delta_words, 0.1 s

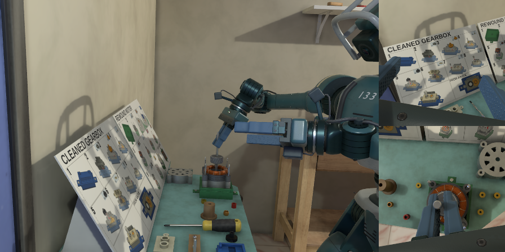R 104 280 1121, -50 85 -15, -29 0 96, 7. L 127 156 716, -93 7 37, 37 38 85, 110. Base. Camera 453, 1 20 98, 100 -4 0

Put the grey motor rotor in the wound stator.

R down 5 tipaway 0 close 7 L right 0
